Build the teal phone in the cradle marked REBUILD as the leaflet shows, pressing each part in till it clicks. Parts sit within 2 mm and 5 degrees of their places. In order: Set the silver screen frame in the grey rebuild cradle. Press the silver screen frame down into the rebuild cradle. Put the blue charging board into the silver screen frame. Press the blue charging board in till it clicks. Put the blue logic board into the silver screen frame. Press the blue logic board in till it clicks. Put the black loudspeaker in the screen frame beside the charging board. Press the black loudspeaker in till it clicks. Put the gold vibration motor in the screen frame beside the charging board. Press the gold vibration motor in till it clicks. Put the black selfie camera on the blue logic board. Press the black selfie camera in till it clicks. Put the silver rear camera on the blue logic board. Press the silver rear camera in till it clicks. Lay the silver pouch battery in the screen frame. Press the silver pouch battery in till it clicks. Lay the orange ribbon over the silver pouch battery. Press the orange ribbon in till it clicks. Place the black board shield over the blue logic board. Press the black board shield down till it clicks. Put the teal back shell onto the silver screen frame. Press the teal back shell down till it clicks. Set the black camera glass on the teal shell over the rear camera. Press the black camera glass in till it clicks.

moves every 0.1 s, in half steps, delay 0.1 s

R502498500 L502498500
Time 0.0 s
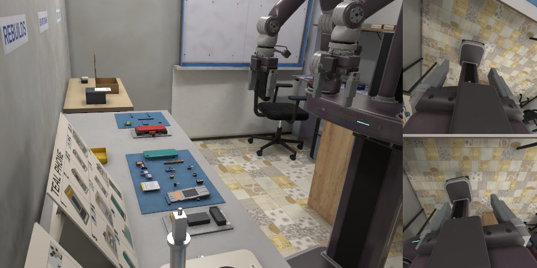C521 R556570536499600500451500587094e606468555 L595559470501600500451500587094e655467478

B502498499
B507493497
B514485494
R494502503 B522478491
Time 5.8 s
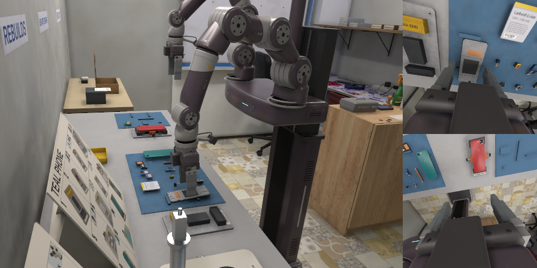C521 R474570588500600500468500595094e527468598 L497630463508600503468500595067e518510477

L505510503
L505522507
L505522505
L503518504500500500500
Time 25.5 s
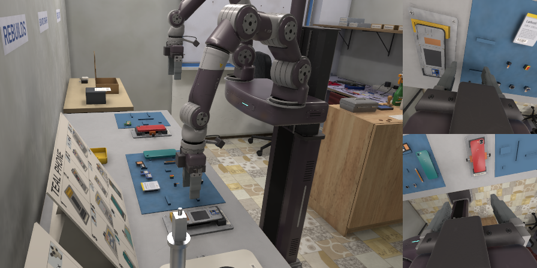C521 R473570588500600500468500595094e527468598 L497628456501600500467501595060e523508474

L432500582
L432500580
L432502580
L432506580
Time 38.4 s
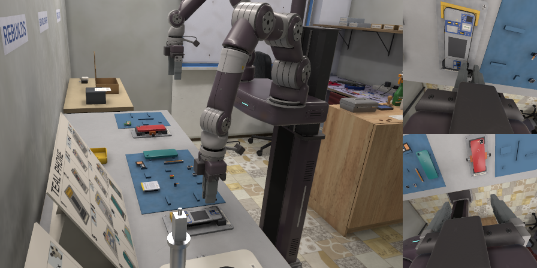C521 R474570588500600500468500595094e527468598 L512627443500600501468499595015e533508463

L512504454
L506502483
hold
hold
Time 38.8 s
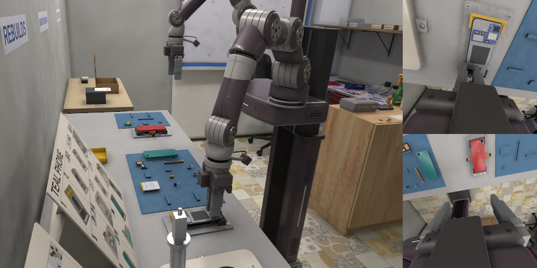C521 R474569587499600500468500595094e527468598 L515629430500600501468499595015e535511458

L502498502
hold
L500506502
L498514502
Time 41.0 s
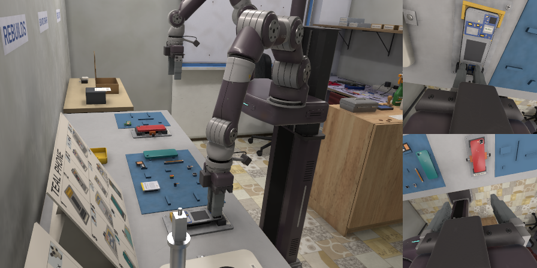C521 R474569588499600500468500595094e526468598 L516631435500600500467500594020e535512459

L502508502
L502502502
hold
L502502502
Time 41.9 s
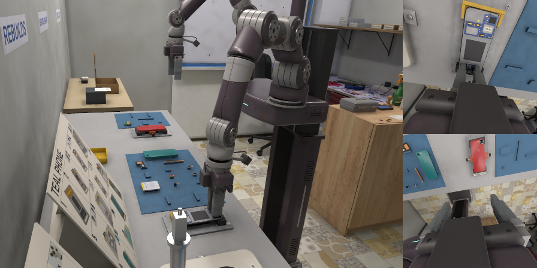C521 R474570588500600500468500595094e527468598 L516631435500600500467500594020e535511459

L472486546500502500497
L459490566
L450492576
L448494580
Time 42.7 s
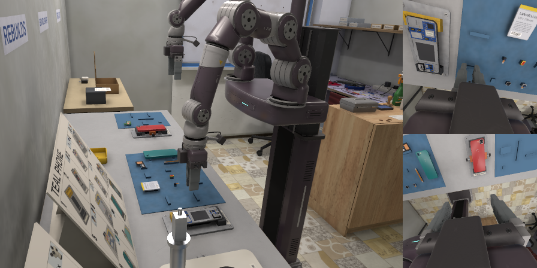C521 R474570588499600500468500595094e527468598 L499627461501600500467501595017e522506477

L447504582
L447506582
L448506578
L457506566502502502500
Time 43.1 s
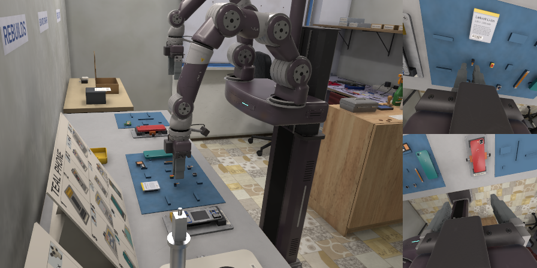C521 R474570588499600500468500595094e527468598 L487628478501600500467501595017e515508489

L469506551
L484504528
L495500509500500502500
hold
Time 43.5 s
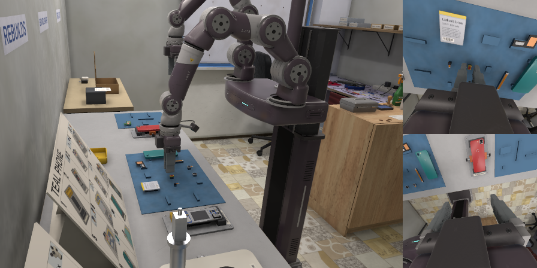C521 R473570588500600500468500595094e527468598 L480630489501600500468500595017e511510496

hold
hold
hold
L500516500
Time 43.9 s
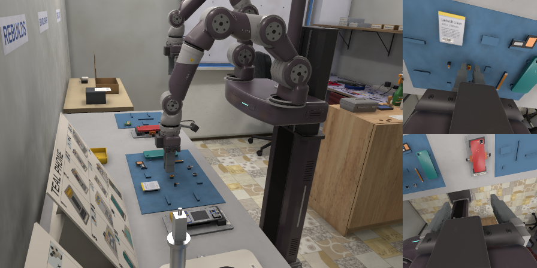C521 R474570588500600500468500595094e527468598 L480630489500600500468500595017e511510497

L502534500
L502530500
L502516500
hold
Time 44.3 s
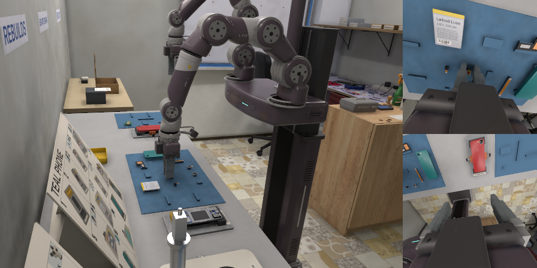C521 R473570588500600500468500595094e527468598 L480635489501600500468500595017e509515496

hold
hold
L502498500500500500497
hold
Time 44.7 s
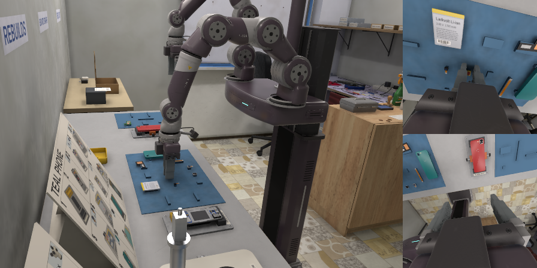C521 R474570588499600500468500595094e527468598 L480636489500600500468500595017e509515496

L502498500500500500497
hold
L502498502500500500497
hold
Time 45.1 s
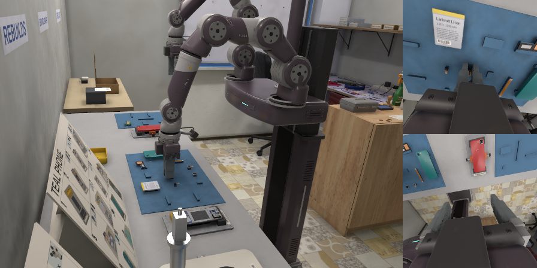C521 R474570588500600500468500595094e527468598 L480636489500600500468500595011e509515496

L500500500
hold
L502492500
L502482500
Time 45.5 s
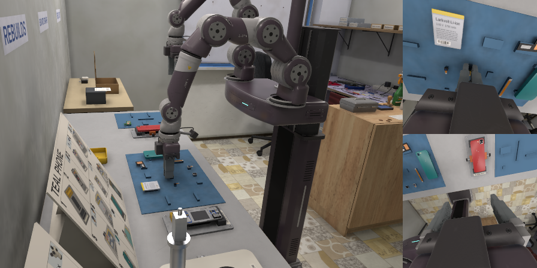C521 R474570588500600500468500595094e527468598 L480636489501600500468500595009e509515496

L509472489
L522466469
L537470446
L550476424
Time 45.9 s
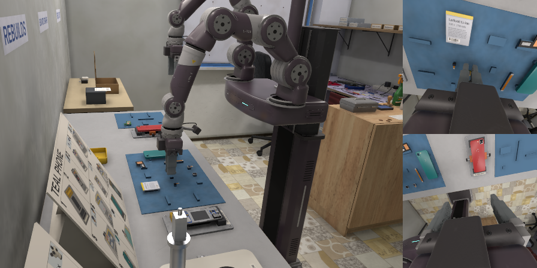C521 R473570588500600500468500595094e527468598 L483630484500600500468500595009e512511494

L557484414
L559492411
L559496411498498500500
L559500411
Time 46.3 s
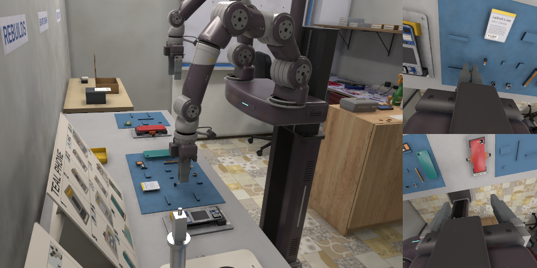C521 R474570588500600500468500595094e527468598 L495627466500600501468499595009e519507482

L560502409
L560506409
L554506420
L544506435
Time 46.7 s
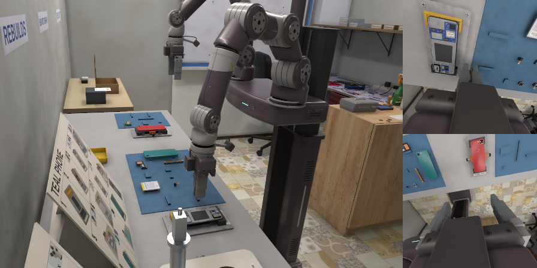C521 R474570588500600500468500595094e527468598 L507628447499600501467499595009e528507469

L529504458
L514502482
hold
hold
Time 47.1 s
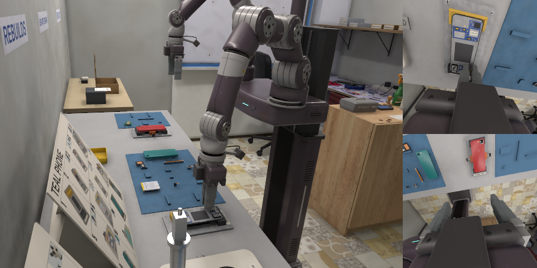C521 R474570587499600500468500595094e527468598 L512629439499600501467499595009e532509463

L500498502500500498500
hold
hold
L502506500
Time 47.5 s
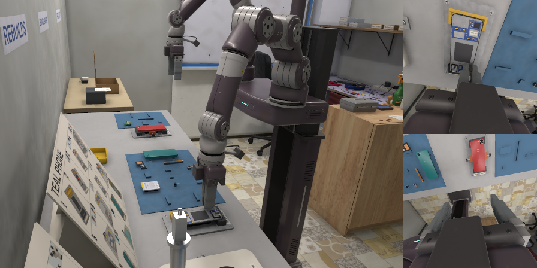C521 R474570588500600500468500595094e527468598 L511629439500600500467500595009e532509463

L502514500
L500512500
L500508502
hold
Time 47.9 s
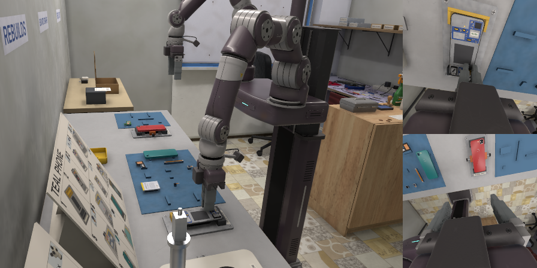C521 R474570588499600500468500595094e527468598 L511631439500600501467500595009e531511462

L502500502500500500505
hold
L500498500
L500492500
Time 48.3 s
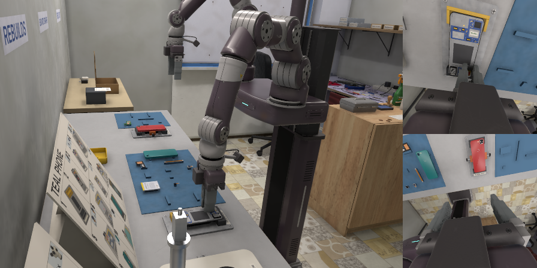C521 R474570588499600500468500595094e527468598 L511632439501600501467500595014e531512462

L503488504
L506488515
L509494525
L507500519
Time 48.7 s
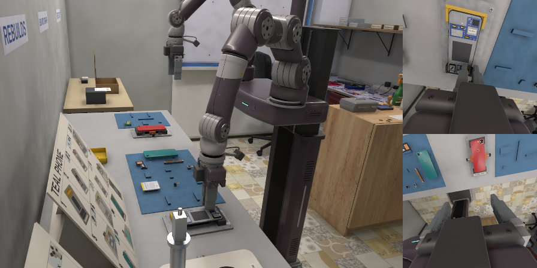C521 R474570587500600500468500595094e527468598 L512630441501600501467500595014e532510463

L503504508
L502512502
L502516502
L503514504
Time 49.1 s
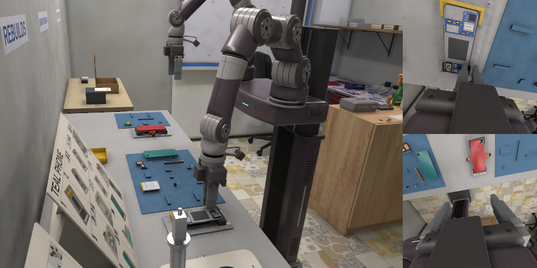C521 R474570588499600500468500595094e526468598 L513631442501600500467500594013e531510463

hold
L502508502
L502502502
L500502500
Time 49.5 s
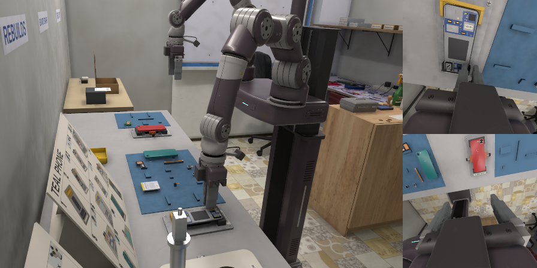C521 R474570588500600500468500595094e526468598 L513631442501600500467500595013e531511463

L500502500500500502500
hold
hold
L502490502
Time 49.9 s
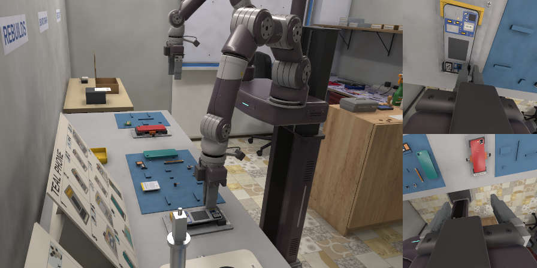C521 R474570588499600500468500595094e527468598 L513631442500600500467500595014e531510463

L499480504
L485480520
L468484543500500500503
L454490561
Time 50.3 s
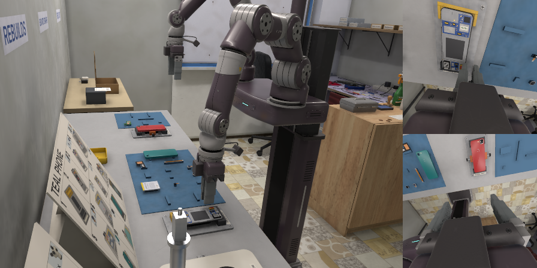C521 R474569587499600500468500595094e527468598 L510628445500600500467500594014e531508465

L443492570
L440496575
L440500577
L440504577
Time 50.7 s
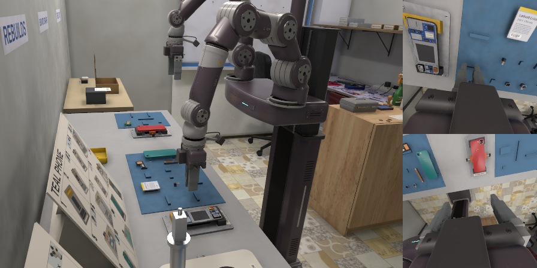C521 R473570588500600500468500595094e527468598 L498627460501600500467501595017e523507475

L441506573
L452508561
L464508547
L479504525
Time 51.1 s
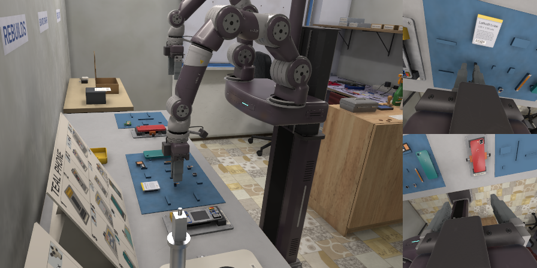C521 R473570588500600500468500595094e527468598 L487629475501600499467501595017e515509486

hold
hold
hold
hold
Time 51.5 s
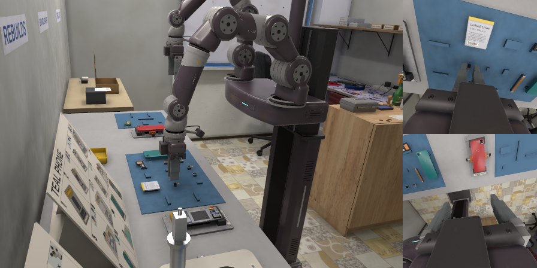C521 R474570588499600500468500595094e527468598 L485630476501600500467500595017e514510488

L502516500
L502534502
L502528502
L502514500
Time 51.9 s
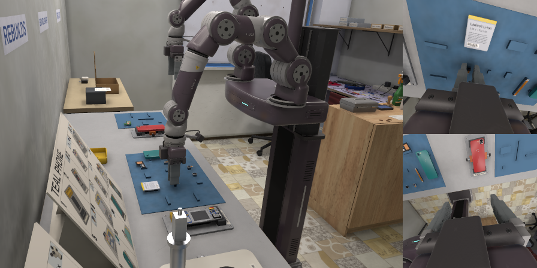C521 R474570588500600500468500595094e527468598 L485634477501600500467500595017e513513487

L502506500
hold
hold
L500498500500502500497
hold
